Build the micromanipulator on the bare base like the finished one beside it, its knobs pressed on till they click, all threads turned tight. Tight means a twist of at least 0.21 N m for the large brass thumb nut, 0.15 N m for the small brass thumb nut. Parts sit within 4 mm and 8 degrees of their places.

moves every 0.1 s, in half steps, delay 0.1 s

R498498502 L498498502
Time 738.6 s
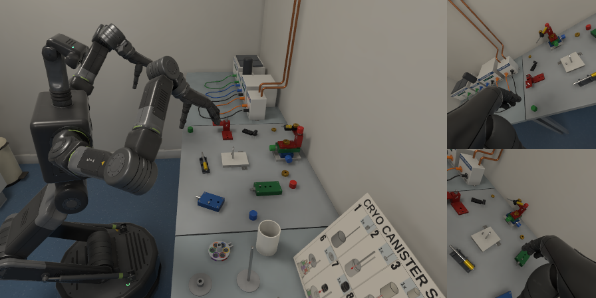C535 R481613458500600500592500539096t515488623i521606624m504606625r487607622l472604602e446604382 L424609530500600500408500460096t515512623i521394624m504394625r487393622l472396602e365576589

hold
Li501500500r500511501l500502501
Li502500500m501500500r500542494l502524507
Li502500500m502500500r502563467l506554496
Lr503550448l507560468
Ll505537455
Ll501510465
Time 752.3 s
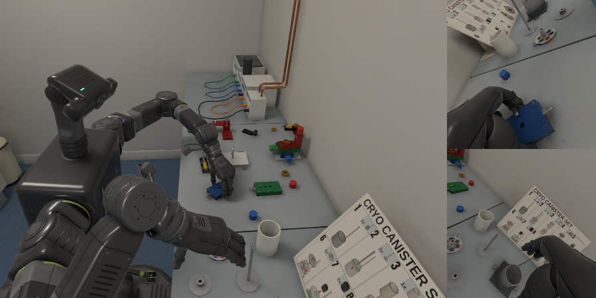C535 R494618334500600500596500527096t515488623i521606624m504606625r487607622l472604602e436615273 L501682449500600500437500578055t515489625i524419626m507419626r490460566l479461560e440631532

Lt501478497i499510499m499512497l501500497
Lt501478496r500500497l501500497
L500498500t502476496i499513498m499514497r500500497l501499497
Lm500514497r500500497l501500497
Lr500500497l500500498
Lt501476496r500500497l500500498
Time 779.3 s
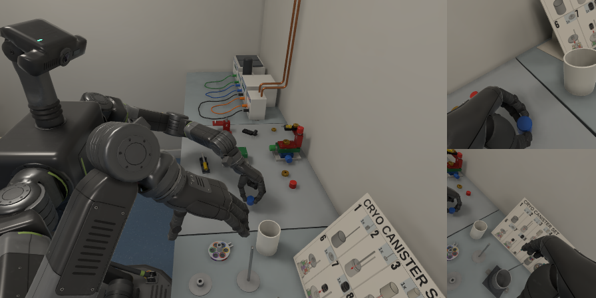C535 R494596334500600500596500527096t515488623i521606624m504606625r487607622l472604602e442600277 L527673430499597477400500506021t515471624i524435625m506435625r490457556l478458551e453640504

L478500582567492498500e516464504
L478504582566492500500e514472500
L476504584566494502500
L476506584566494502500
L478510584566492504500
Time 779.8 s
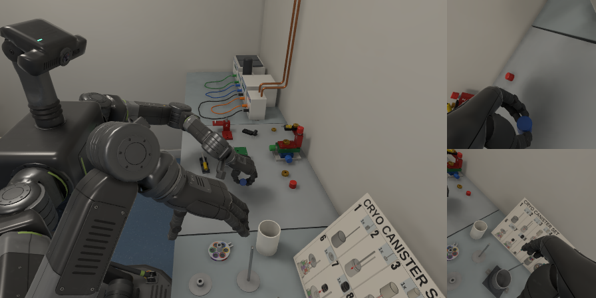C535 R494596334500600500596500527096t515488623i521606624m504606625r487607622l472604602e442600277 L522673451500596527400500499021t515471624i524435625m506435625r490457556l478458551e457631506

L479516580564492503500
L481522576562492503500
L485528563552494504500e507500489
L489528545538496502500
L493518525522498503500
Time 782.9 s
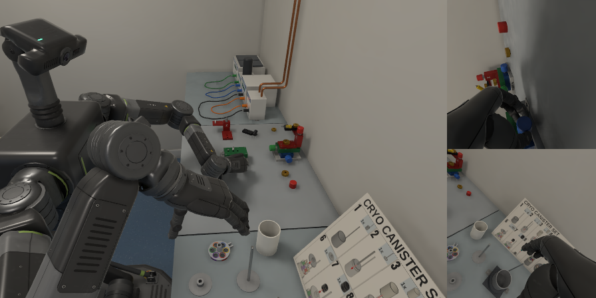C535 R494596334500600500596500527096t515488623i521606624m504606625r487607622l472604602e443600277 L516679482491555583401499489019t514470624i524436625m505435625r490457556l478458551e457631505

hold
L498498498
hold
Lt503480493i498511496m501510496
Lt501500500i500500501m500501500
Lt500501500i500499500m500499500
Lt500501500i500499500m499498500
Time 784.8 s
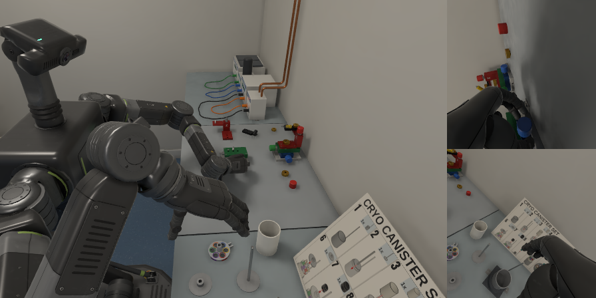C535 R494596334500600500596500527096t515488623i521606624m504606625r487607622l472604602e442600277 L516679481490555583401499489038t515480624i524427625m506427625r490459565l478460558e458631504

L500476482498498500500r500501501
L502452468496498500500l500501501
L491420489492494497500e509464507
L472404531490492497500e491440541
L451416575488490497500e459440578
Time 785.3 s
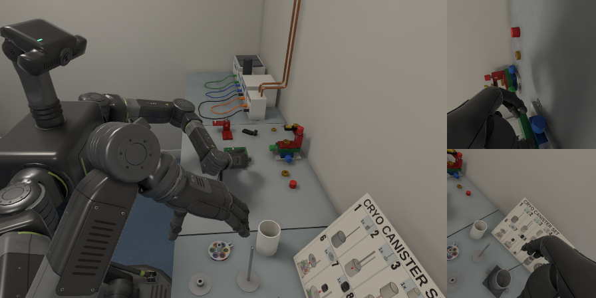C535 R494596334500600501596500527096t515488623i521606624m504606625r487607622l472604602e442600277 L515667478489558581401500486042t515481624i524425626m506424625r490460566l478461559e460628503

L436450601488490499500e429460594
L426478614488490499500e408478596
L426494614488490499500e397482591
L426502614488490499500e386480583
L426502614488488497500e377474574
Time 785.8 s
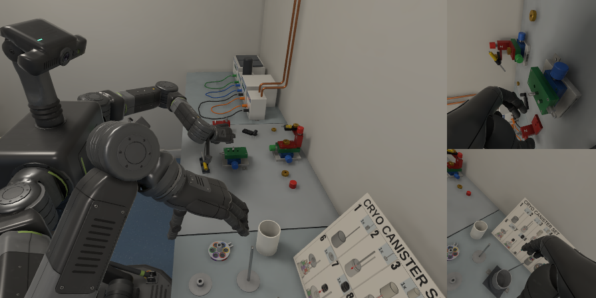C535 R494596334500600500596500527096t515488623i521606624m504606625r487607622l472604602e442600277 L499659503484567573402500478042t515481624i524425626m506424625r490460566l478461560e442618525

L426504614488488497500
L424504614488490497500
L426502614488490497500
L426502612488490497500
L426504612488490497500
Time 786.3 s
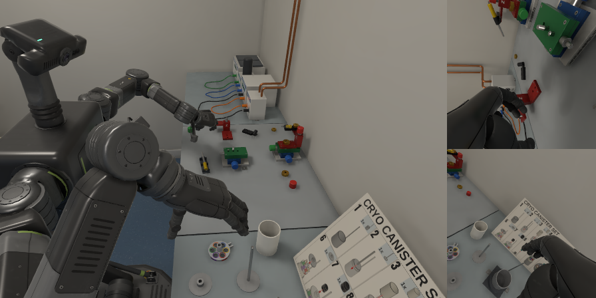C535 R494596334500600500596500527096t515488623i521606624m504606625r487607622l472604602e442600277 L482660529480573565404500470042t515481624i524425626m506424625r490460566l478461560e409610540

L426506612489490495500
L428516612489490495500
L436528603489490495500
L453544573492492497500
L475554537494496497500
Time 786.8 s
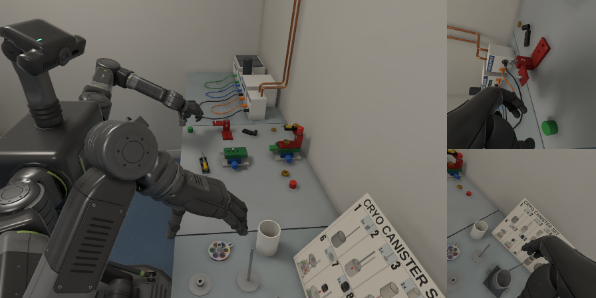C535 R494596334500600500596500527096t515488623i521606624m504606625r487607622l472604602e442600277 L462665559477581554408500461042t515481624i524425626m506424625r490460566l478461560e380599540

L495540511
hold
hold
hold
hold
hold
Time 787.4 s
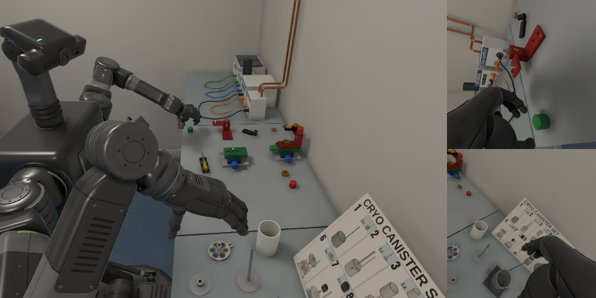C535 R494596334500600500596500527096t515488623i521606624m504606625r487607622l472604602e442600277 L460672561478582553408500460042t515481624i524425626m506424625r490460566l478461560e378598540

L502498498
L504498496
hold
hold
hold
L502520500500498502500
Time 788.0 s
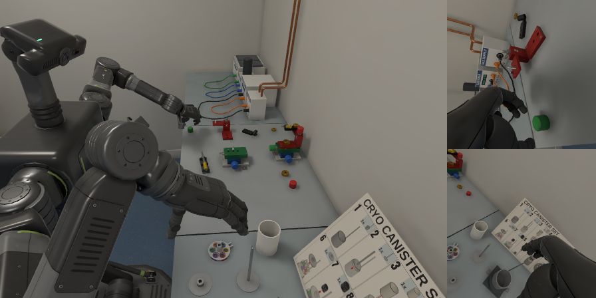C535 R494596334500600500596500527096t515488623i521606624m504606625r487607622l472604602e442600277 L461672561478582553408500460042t515481624i524425626m506424625r490460566l478461560e378599540

L502540500
L502546498
L502534498
L502518498
hold
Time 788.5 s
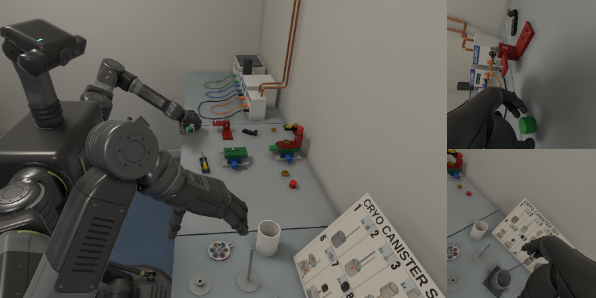C535 R494596334500600500596500527096t515488623i521606624m504606625r487607622l472604602e442600277 L461680561477582552408500460042t515481624i524425626m506424625r490460566l478461560e382601541

hold
Lt500497500i500503500m500503500
L500500500t500492500i500509500m500508500
Lt500488500i500512500m500512500
Lt500489500i500511500m500512500
Lt500495500i500506500m500505500
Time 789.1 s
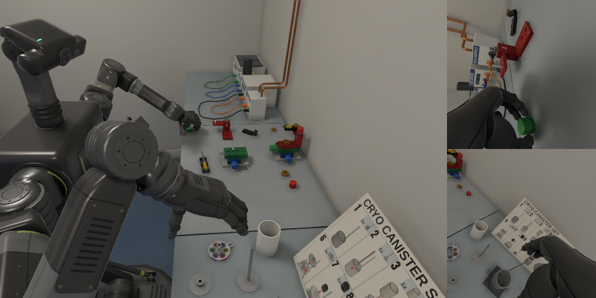C535 R494596334500600500596500527096t515488623i521606624m504606625r487607622l472604602e442600277 L461680561477582552408500460027t515474624i524433626m506432625r490460566l478461560e383601541

Lt501498499i499502499m500502499
Lt502489497i499505498m500505497r500499498l501499498
Lt502481494i499508497m500508496r500500497
Lt502486496i499506498m500506497r500500497l501500497
Lt502486496i499506498r500500497l500500498
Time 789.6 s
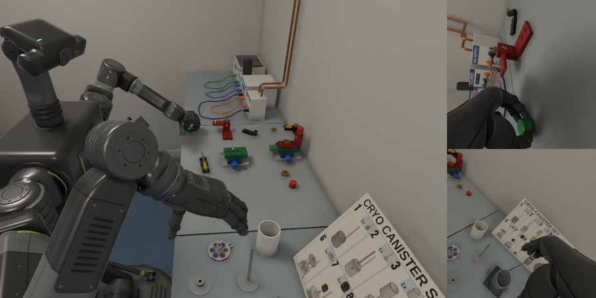C535 R494596334500600500596500527096t515488623i521606624m504606625r487607622l472604602e442600277 L461681561477582552408500460021t515472624i524436625m506435625r490460564l479460558e383601541

Lt501488497r500500497l500500498
Lr500500497l500500498
Lr500500497l501499498
hold
L502486498496496498500r500499497l500499498
L503462494489490491500
L512446479478482481500e470496497
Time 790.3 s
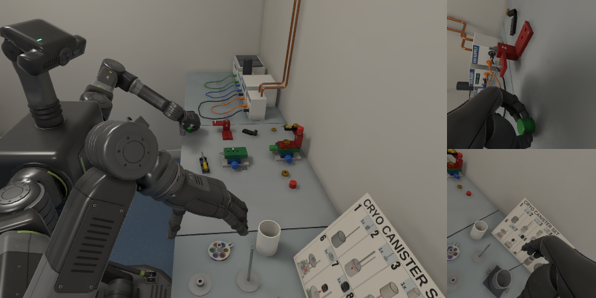C535 R494596334500600500596500527096t515488623i521606624m504606625r487607622l472604602e442600277 L461680561477583551409500459022t515472624i524436625m506435625r490460559l479459553e383601541

L524450452467472470500m500506498r499499499l500499498
L534466432462466463500
L538482420462464459500
L540488418465464456500r500499499
L538492418467464454500
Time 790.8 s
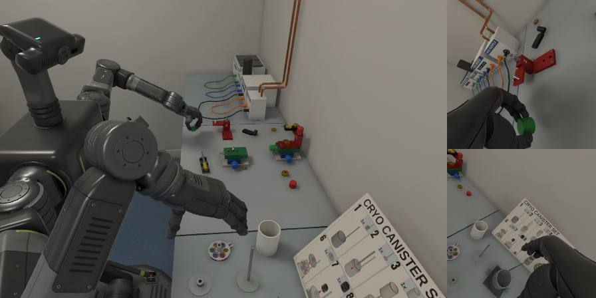C535 R494596334500600500596500527096t515488623i521606624m504606625r487607622l472604602e442600277 L467671548492597523422508438022t515472624i524436625m506435625r490458557l478458551e380601540

L536496418471464452500
L534498415476462451500
L534500413478462447500
L536500414480462445500
L536502414486464444500
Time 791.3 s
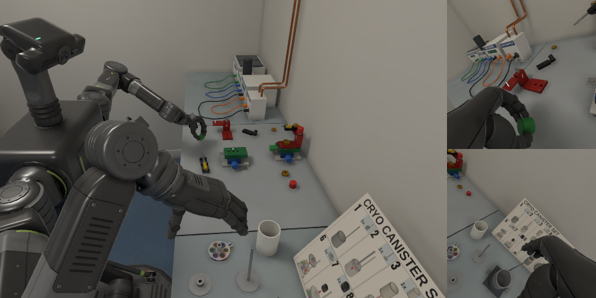C535 R494596334500600500596500527096t515488623i521606624m504606625r487607622l472604602e442600277 L478670526530595503452518414022t515472624i524436625m506435625r490458556l478458551e387603541

L537504412490464445500
L537506412494464445500t501486496r500499500
L537510412497464443500
L533514427500468452500t502484495i499507498m500507497e617598445
L526516451500478466500t502482495i499508498m500508497e570586452
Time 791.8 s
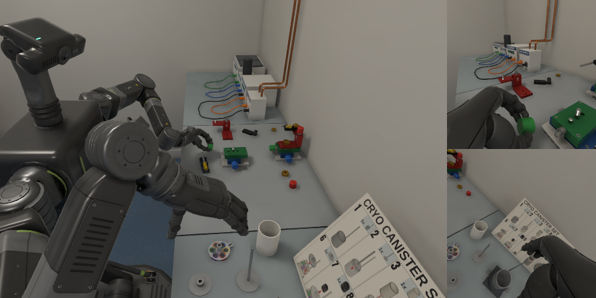C535 R494596334500600500596500527096t515488623i521606624m504606625r487607622l472604602e442600277 L488670504569571512491525404022t515472624i524436625m506435625r490457556l478458551e417618537

L520516470501486476500t502485495i499507498e517592462
L512514487502490484500t501488497i499506499m499506498e485584472
Lt501487496i499506498e482556482
Lt501488497
L500498502500500500500i499506498
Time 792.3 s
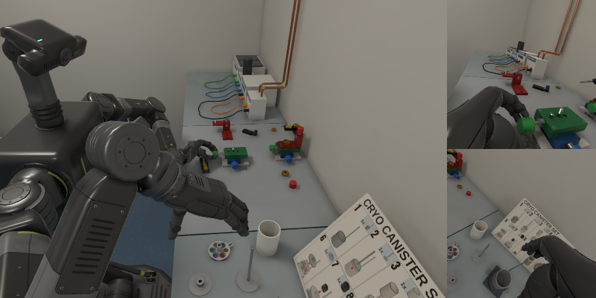C535 R494596334500600500596500527096t515488623i521606624m504606625r487607622l472604602e442600277 L493674497580556523509526404022t515472624i524436625m506435625r490457556l478458551e423639528

L500500500
hold
L502498500500502496500
L504498502501504492500e486508500
L506500503
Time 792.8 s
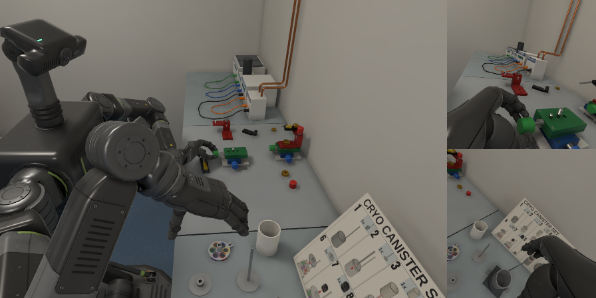C535 R494596334500600500596500527096t515488623i521606624m504606625r487607622l472604602e442600277 L494673497581554522509526404022t515472624i524436625m506435625r490457556l478458551e423639528

L508500503500502496500
L510498501e496510496
L510498501e493514495
L506500501
hold
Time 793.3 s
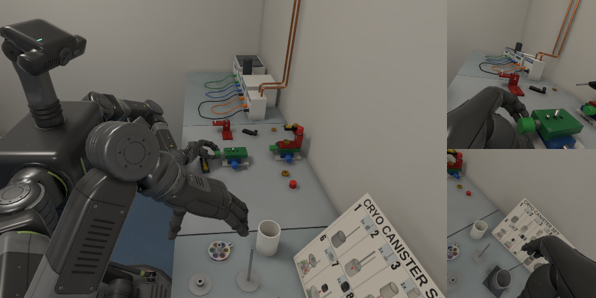C535 R494596334500600500596500527096t515488623i521606624m504606625r487607622l472604602e442600277 L496673497583552521509526404022t515472624i524436625m506435625r490457556l478458551e421641528

hold
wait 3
L498500502
hold
hold
hold
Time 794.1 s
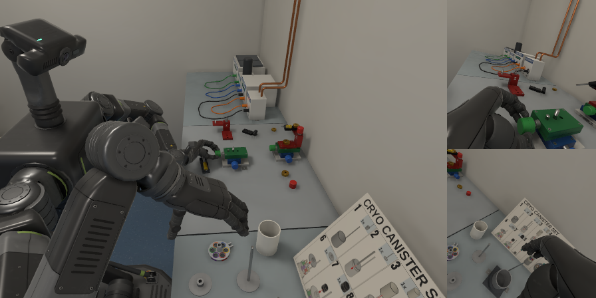C535 R494596334500600500596500527096t515488623i521606624m504606625r487607622l472604602e442600277 L496674497583552521509526404022t515472624i524436625m506435625r490457556l478458551e420642528

L506500503500500502500t501484495i499507498m500507497
L512498503t502475491i498512496m500512495l500500501e498506496
L516498504t503473490i498513496m500513495e499510494
L516500502t503473490i498514496m500514495e499512494
L516500502e499512494
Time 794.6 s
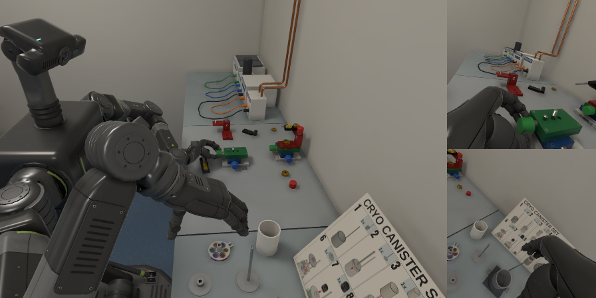C535 R494596334500600500596500527096t515488623i521606624m504606625r487607622l472604602e442600277 L498674498582553521508526404020t514471624i524437625m506435625r490457556l478458551e420642527

L518500502t504470488i497515495m500516494l501500499e499512494
Lt506466485i497517494m499518492
Lt507463482i497519493m499519491
L506502501
L496502500t507463483e488508499
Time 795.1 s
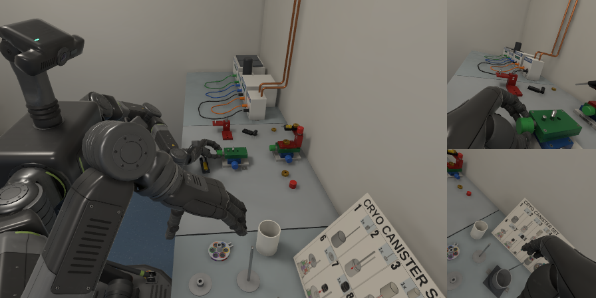C535 R493595334500600500596500527096t515488623i521606624m504606625r487607622l472604602e442600277 L498673498582553522509526404019t513470623i525437625m506435625r490457556l478458551e419644527

L492500499e484510498
L492500499e486510498
L492500499
Lt505467485i496517494m499518492
Lt505463482i496519492m499519491
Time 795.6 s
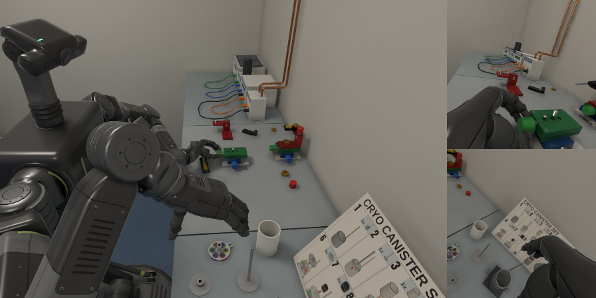C535 R494596334500600500596500527096t515488623i521606624m504606625r487607622l472604602e442600277 L497674498582553521508526404019t515470624i525437625m506435625r490457556l478458551e417646526

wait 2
Lt502480493i497510497m500510496
Lt499500500i499500500m499500500
Lt500501500i500499500m500499500
Lt500501500i500499500m500499500
Lt500501500i500498500m500498500
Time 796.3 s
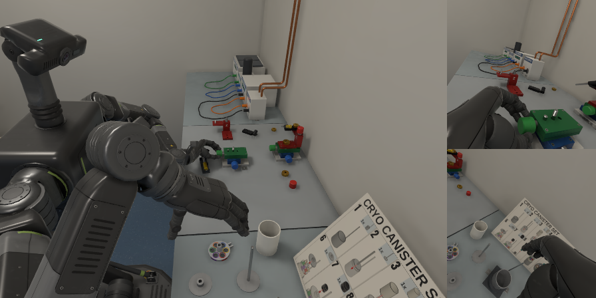C535 R494596334500600500596500527096t515488623i521606624m504606625r487607622l472604602e442600277 L497674498582553521508526404024t515473624i526435626m506433626r490457556l478458551e417646526

Lt500502500i500498500m500498500
Lt500508500i499492500m500493500r500502503l500501503
Lt500507500m500495500r500501503
Lt500504500i499496499r500502506l501502506
Li499500500r500500504l500501504
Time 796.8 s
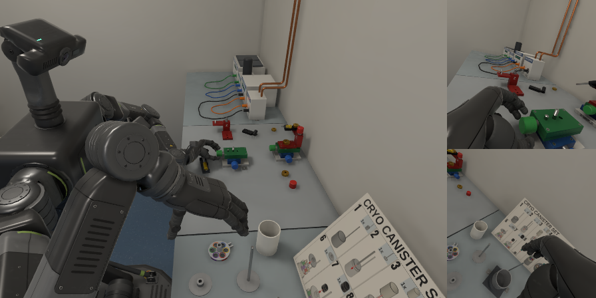C535 R494596334500600500596500527096t515488623i521606624m504606625r487607622l472604602e442600277 L496674498582553521508526404038t515480624i525427626m506427626r490458559l478459553e417646526

Lr500500502l500500503
Lr500500502l500500502
hold
Lr500500502
Lr500500502l500500501
L498496500500500502500t500502501i500497500m500498500
L480476496499500506500r500501501e488502503
L466450498497498512500t500502500r500501501e475504505
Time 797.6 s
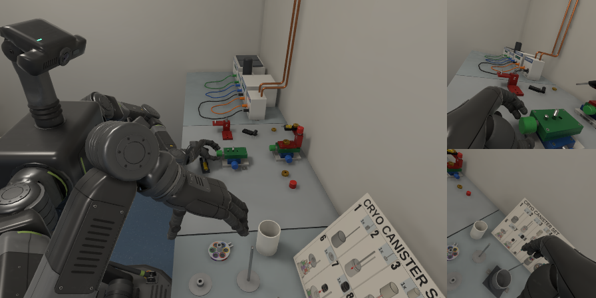C535 R494596334500600500596500527096t515488623i521606624m504606625r487607622l472604602e442600277 L496674498582553521508526404039t515480624i524427626m506427626r490459565l478460559e417646526

L480428532491496523500l501501501e468490514
L508418573488494533500e478458530
L528432608487496539500
L536456625485496539500e483410546
L537476633485494539500e486416537
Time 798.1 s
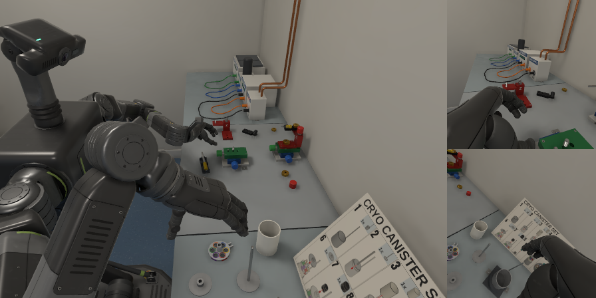C535 R494596334500600500596500527096t515488623i521606624m504606625r487607622l472604602e442600277 L494659509568571519506520402043t515482624i524424626m506425626r490460566l479461560e411639532

L534482637485494539500
L534482637483494538500
L536486637483494538500
L537490635483494538500
L535500627486494537500
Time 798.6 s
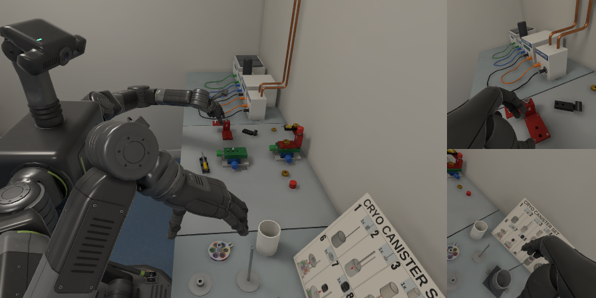C535 R494596334500600500596500527096t515488623i521606624m504606625r487607622l472604602e442600277 L502655540542590511506510401043t515482624i524424626m506425626r490460566l479461560e411625537

L527518596489496529500
L517534558491498521500
L507528527497498512500
hold
hold
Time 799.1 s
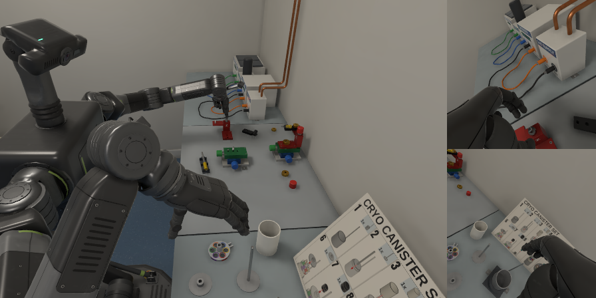C535 R494596334500600500596500527096t515488623i521606624m504606625r487607622l472604602e442600277 L507659565517599500508499400043t515482624i524424626m506425626r490460566l479461560e423627533

hold
hold
hold
hold
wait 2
L500518496
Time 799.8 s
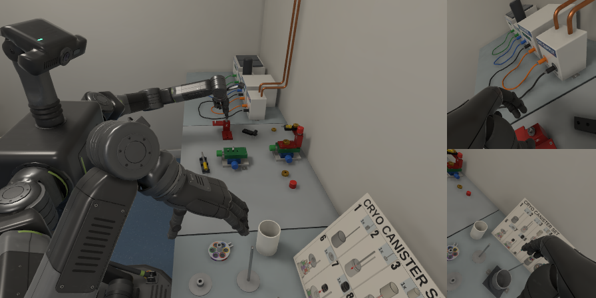C535 R494596334500600500596500527096t515488623i521606624m504606625r487607622l472604602e442600277 L507659564517598502508500400043t515482624i524424626m506425626r490460566l479461560e423627533

L500538496
L498552496
L498550498e494510499
L498544498
L498532500
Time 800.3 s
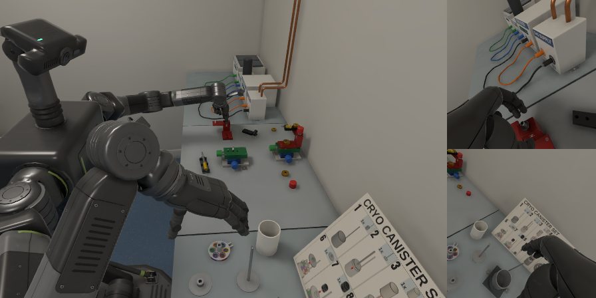C535 R494596334500600500596500527096t515488623i521606624m504606625r487607622l472604602e442600277 L508667564517598501508500400043t515482624i524424626m506425626r490460566l479461560e422630532

L498516500
L500504500
hold
Lt500497500i500504500m500504500
Lt500491500i500509500m500509500
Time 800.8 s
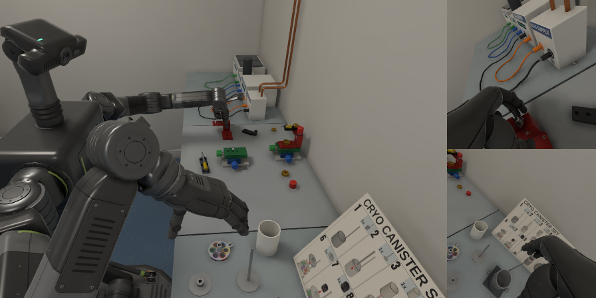C535 R494596334500600500596500527096t515488623i521606624m504606625r487607622l472604602e442600277 L508673564517598502508500400042t515482624i524425626m506425626r490460566l479461560e422631532

Lt500488500i500513500m500513500
Lt500489500i500513499m500512499
Lt500490500i500507499m500506499
Lt501497499i499503499
Lt502486496i498506498m500507497r500500498l500499498
Lt503477491i498511496m499511494r500500497l501500497
